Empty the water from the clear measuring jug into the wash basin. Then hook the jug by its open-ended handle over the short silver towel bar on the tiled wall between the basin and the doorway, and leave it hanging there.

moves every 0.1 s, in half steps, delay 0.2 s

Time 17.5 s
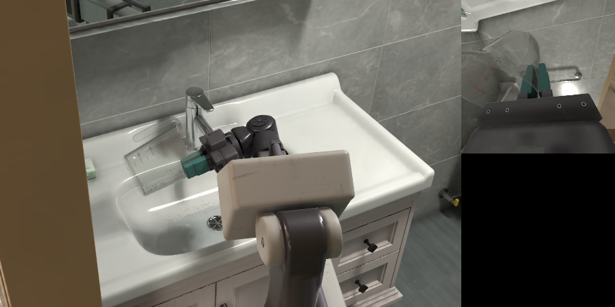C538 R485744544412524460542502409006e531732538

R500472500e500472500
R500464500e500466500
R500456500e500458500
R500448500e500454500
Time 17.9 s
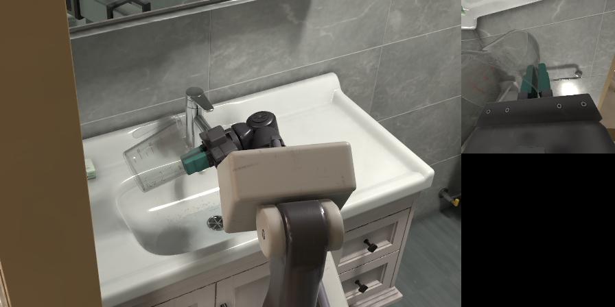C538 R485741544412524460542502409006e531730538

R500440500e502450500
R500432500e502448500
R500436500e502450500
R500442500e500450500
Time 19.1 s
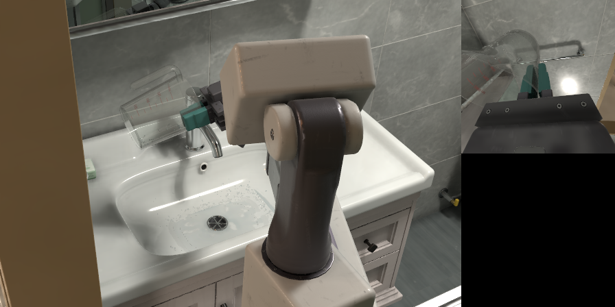C538 R484711544411522460542502409006e531701539

R500442500e500450500
R500440500e500448500
R500442500e500450500
R500442500e500450500
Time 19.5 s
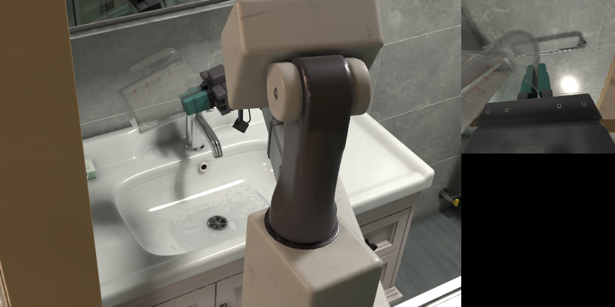C538 R484701544411523460542502409006e531691539

R500440500e500450500
R500442500e500450500
R500440500e502450500
R500440500e500450500
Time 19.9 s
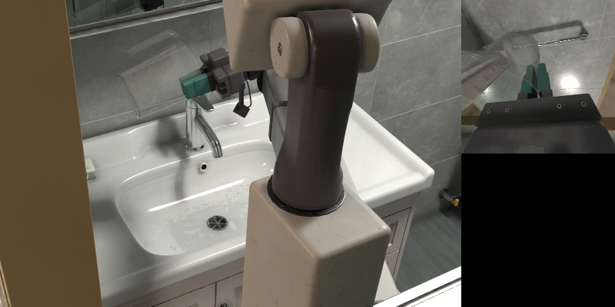C538 R484691544411522460542502409006e531681539

R500442498e500450500
R500442498e500450500
R500442500e500450500
R500442500e500448502
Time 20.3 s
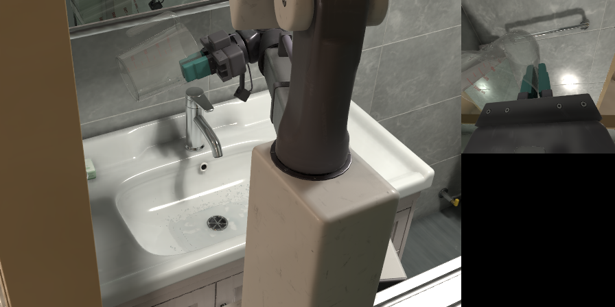C538 R484681544411522460542502409006e531671539

R500444500e500448500
R500448500e500450500
R500454500e500450500
R500464500e500462500
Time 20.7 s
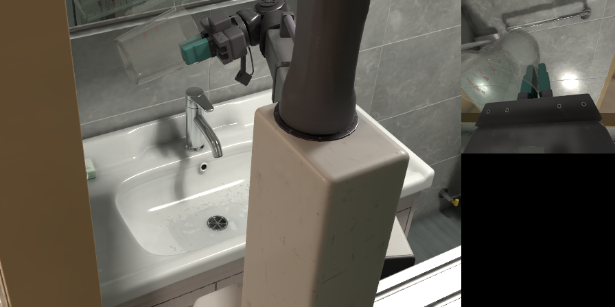C538 R484671544411523460542502409006e531661538

R500476500e500476500
R500488500e500488500
hold
hold
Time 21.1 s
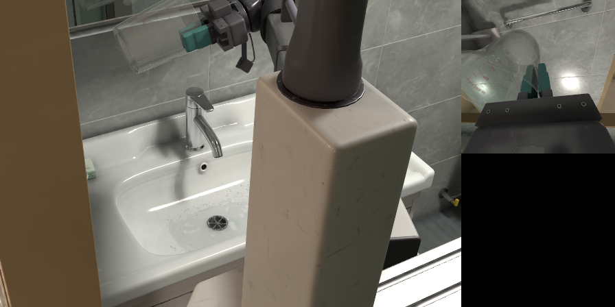C538 R484665544412524460542502409006e531653538

hold
R486520475506500489500
R469544449513500476500
R454568420521500463500
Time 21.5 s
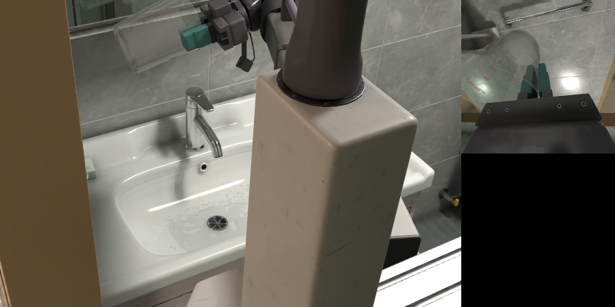C538 R484665544412525460542502409006e531653538

R449578407527500456500
R453584404528500450500
R459578407528500450500
R470564423524500458500
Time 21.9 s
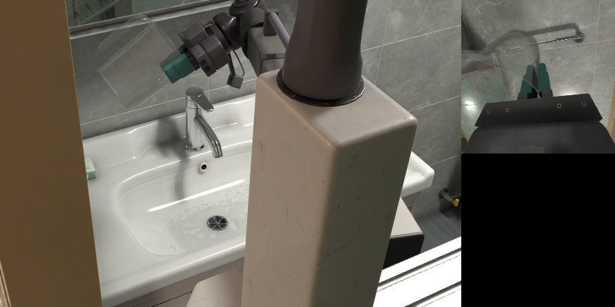C538 R476678529421551465542504409006e522653524

R479546441519498467500
R490526468512500482500
R496510487505500493500
hold
